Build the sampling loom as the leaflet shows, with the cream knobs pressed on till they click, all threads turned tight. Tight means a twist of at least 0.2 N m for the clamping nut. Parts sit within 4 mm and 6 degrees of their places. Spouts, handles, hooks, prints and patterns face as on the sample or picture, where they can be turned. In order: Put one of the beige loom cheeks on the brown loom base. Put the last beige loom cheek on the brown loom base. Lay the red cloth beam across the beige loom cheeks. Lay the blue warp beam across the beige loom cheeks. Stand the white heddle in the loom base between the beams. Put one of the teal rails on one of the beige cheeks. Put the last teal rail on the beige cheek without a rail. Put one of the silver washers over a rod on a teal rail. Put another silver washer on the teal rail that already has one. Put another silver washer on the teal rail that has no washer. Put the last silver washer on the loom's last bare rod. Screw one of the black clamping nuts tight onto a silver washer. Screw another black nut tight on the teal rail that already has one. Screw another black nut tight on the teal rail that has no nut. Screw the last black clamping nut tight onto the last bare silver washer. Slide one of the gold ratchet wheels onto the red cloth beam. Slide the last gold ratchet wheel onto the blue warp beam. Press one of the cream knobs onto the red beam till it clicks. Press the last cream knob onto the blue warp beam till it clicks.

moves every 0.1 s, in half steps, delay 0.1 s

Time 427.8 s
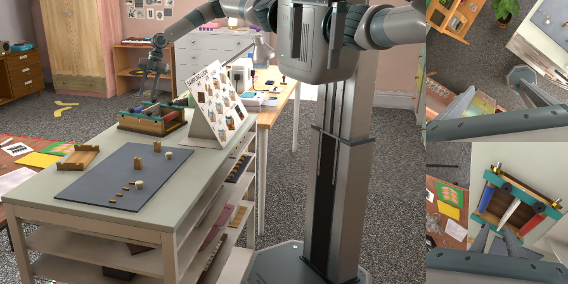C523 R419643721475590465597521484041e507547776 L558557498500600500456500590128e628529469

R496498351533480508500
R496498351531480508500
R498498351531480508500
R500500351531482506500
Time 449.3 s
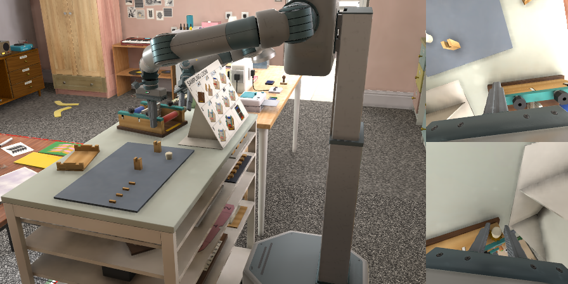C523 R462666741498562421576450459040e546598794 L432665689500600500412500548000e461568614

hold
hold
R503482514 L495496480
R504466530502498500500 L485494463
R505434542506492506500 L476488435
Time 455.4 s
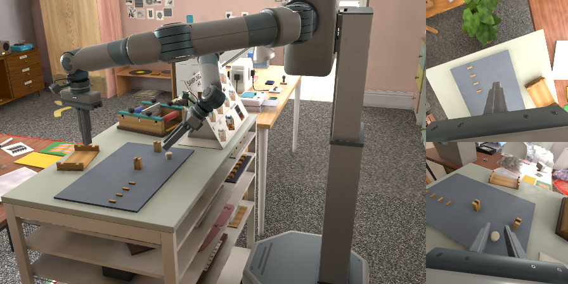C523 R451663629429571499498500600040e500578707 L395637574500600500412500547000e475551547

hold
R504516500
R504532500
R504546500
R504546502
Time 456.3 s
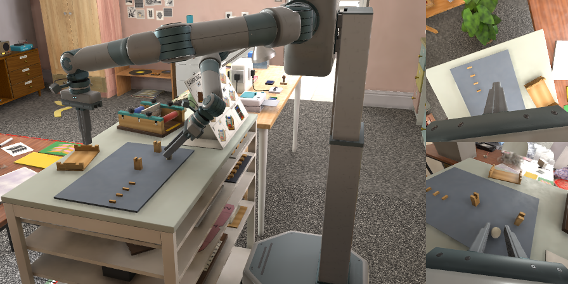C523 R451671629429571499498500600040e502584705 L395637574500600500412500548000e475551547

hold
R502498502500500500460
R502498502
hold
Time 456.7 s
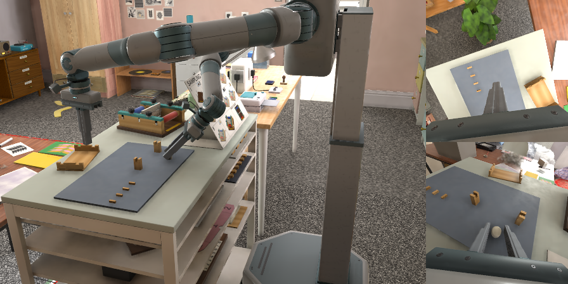C523 R451672629429571499498500600038e502585705 L395637574500600500412500548000e475551547

hold
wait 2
R502476502498502500500e494484500
R504450500494504498500e487466509
R504414500488510497500
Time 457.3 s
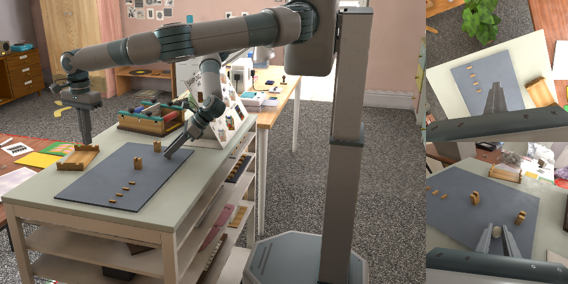C523 R451671629429571499498500600026e502584705 L395637574500600500412500548000e475551547

R504384500482514493500 L504496502
R504364500475520492500
R504350500471522490500e479426542
R504344500471524490500
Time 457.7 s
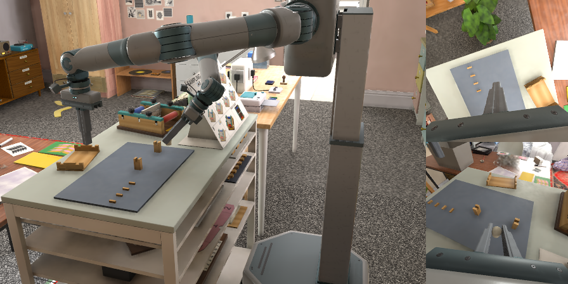C523 R451655629432573497506510599026e499576710 L395637574500600500412500547000e475552547

R504340500469524488500
R506340500469524488500
R504340502469526488500 L504496506
R499344514467526488500e493438545 L502496524500502502500
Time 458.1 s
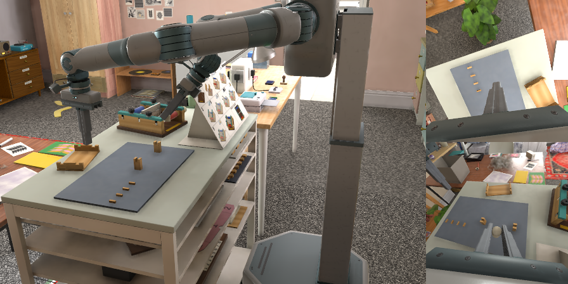C523 R451631629436576493519525595026e496565716 L395637574500600500412500548000e475552547

R492352531465528488500 L501498548502502504500
R482374561463530486500 L500498582505502508500
R472400590463530486500 L498500612505500510500e480496535
R462432619463530486500 L497500635505500512500e477496544
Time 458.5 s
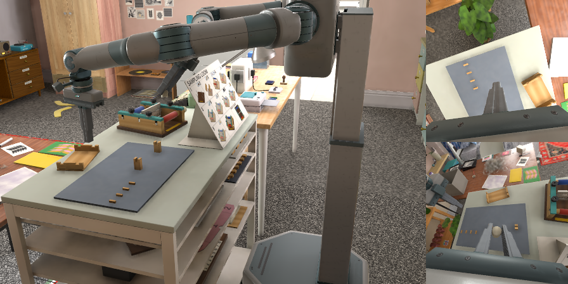C523 R450610633440579488535539585026e495557725 L395637581498600501412497548000e474552548

R457460635465528488500 L496500649507500514500
R456482643467526488500 L496500653507500514500
R454492645469526490500 L497500657509500513500
R452498648469526490500 L496500655509500513500
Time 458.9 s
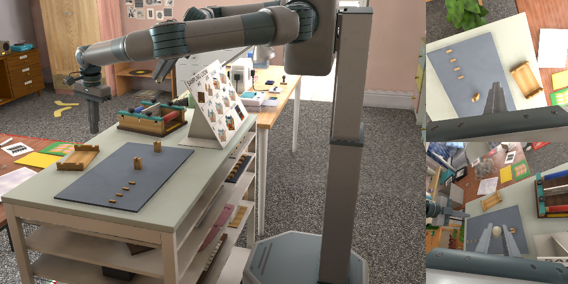C523 R443603653443580482550551570026e499558745 L394637603491600504413490548000e471551554

R452498648469526490500 L497500657509500513500
R452500650469526490500e560532618 L497500657509500515500
R456502649469524488500 L496500657509500515500
R458508651469524488500 L496500657507500516500e472508588
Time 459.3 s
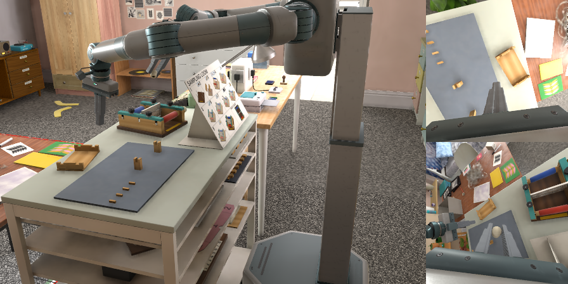C523 R435603675445580477561558554026e507563765 L392638626484598508414482547000e467552564

R462512651469526490500 L494498655507500514500e471508600
R466520651469526490500 L494498655507500514500e475506602
R472526650469526490500 L494498655509500513500
R476534650469526490500 L496500655509500515500
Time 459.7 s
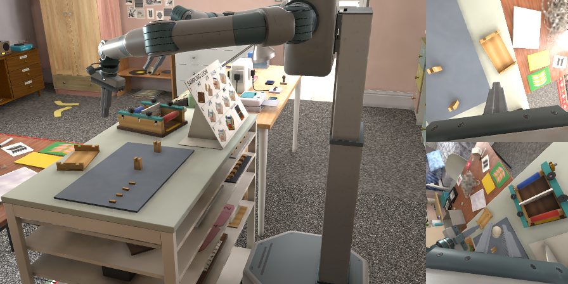C523 R429605698447579470571561535026e517568780 L391638649477597512415474546000e462553577

R480540650469526490500 L497500657509500515500
R486548647469526490500 L497500657509500515500
R490552645469526490500e570536553 L496500655509500513500
R494556645469526488500 L496500655507500514500
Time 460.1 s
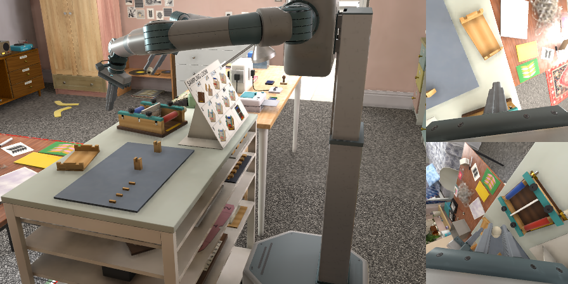C523 R425612720447577465578561516026e529574791 L390639673470594516417466545000e460555593

R496558643469524488500 L496504653507500514500
R498560642469524488500 L496516651507500516500
R497562640469526490500 L495532641509500515500
R497572635469528490500 L496552615509500517500
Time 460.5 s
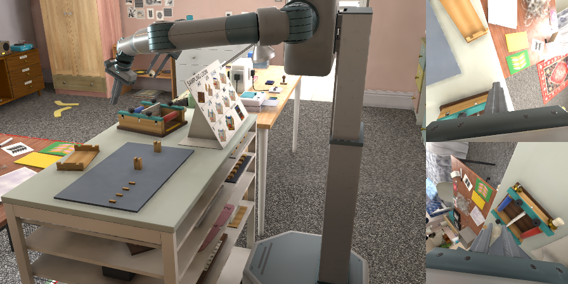C523 R424621742447574459583556496026e539579798 L389640697464591519420459544000e460558612

R496584625469528488500 L498568582509500515500
R497602604467528488500 L499566546507500514500
R497616580467528488500 L499554520
R499622552469526488500 L500536504
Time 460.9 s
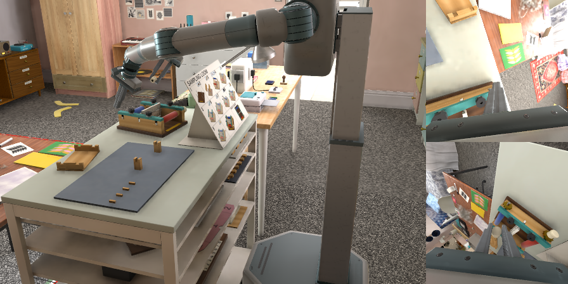C523 R423634761446570454584548475026e545586800 L388650710457588523423452542000e463565625

R500616532473524490500 L502524498
R501594514482518493500
R502570504488512495500 L504504498
R502544500
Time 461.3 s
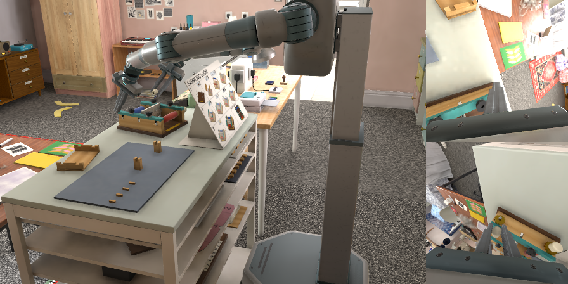C523 R423652767444566450582539459026e546596796 L388654710456587523424450542000e464569627

R502524498
R502512498
hold
hold
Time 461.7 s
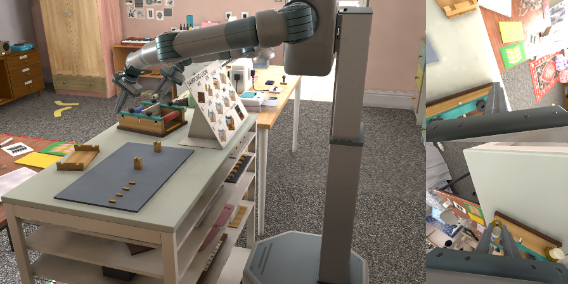C523 R423656767443566450582537456026e546599794 L388654711456587523424450542000e464569627

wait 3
R502496496
R501496492 L502498494
L501498492
R501496492
hold
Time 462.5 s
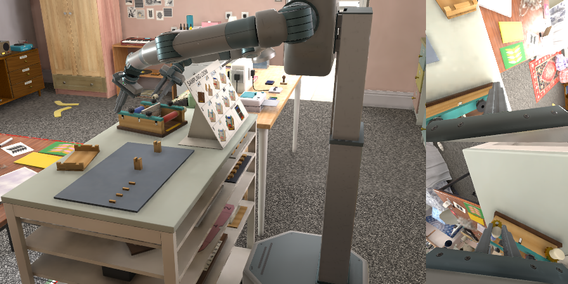C523 R423657767443566450582537456026e546599794 L388654710456587523424450542000e464569627

hold
hold
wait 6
R498510500 L504516500
R492524503 L506534502
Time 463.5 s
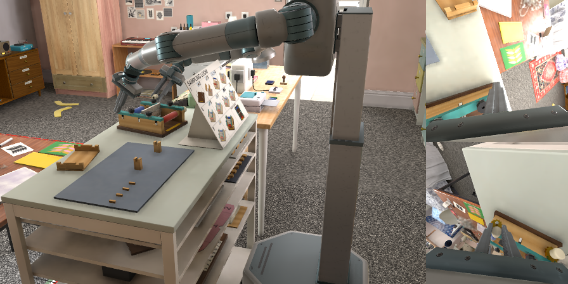C523 R423657766443566450582537456026e546599794 L388654710456587523424450542000e463569626

R486540505502500500500 L508556503
R482548505 L506562504
R484542503 L506550506
R486530499 L509532507
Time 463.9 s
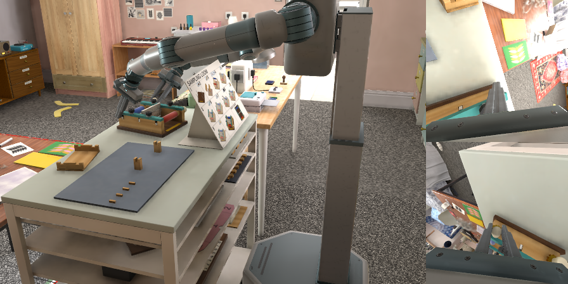C523 R420663768444566450582537457026e543600790 L388662711456587523424451542000e465573629

L508514505
hold
L506500500
R502498496
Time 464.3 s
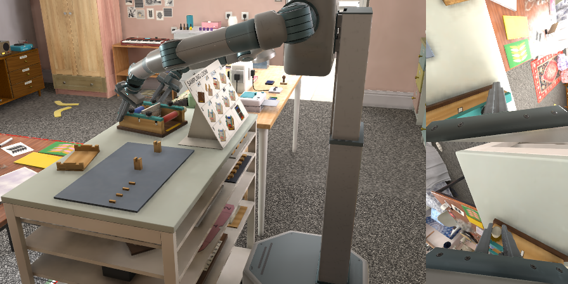C523 R419666768444566451582538457026e540601787 L389665712456587523424450542000e466576631

hold
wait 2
R502496494
R499496490
R497498486
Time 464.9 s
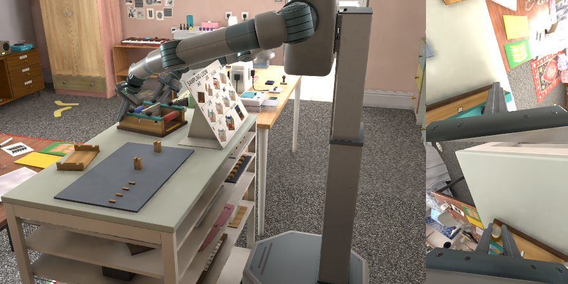C523 R419666767444566451582538457026e540601787 L389665712456587523424450542000e467576632

R495498484
R495498484
R497496486
R497496488
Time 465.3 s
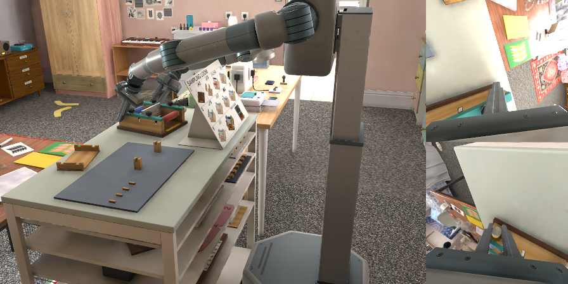C523 R418666766444566451582538457026e539601786 L389665712456587523424450542000e467576632

hold
hold
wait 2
R499496492 L504496502
R497496488 L506496506
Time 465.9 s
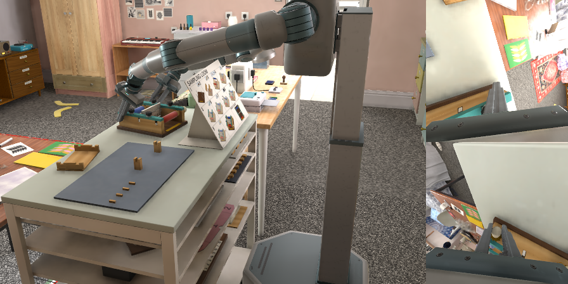C523 R417666765444566451582538457026e538601785 L389665712456587523424450542000e467576632

R495496482 L511498509
R495496478 L511498511
hold
hold
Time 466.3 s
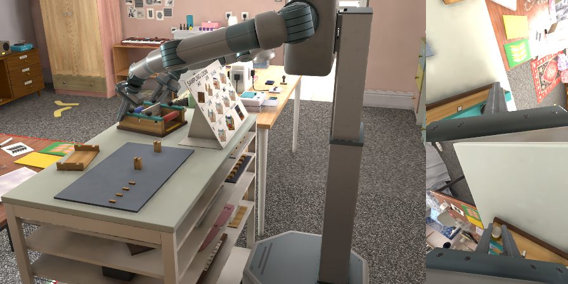C523 R417666765444566451582538457026e538601785 L389665713456587523424450542000e467576632

R493498480
L511498511
hold
hold
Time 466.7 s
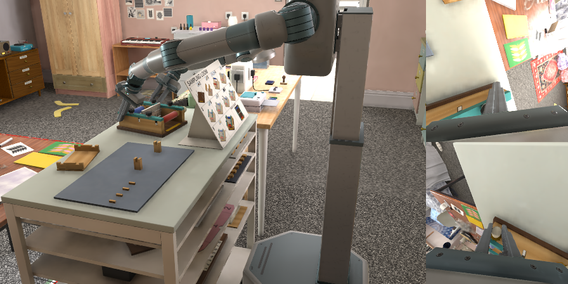C523 R417666764444566451582538457026e538601785 L389665713456587524424450542000e467576632

R497498486 L508498505
R501498492 L506498502
R504498498 L504498496
R506498504 L501498492
hold
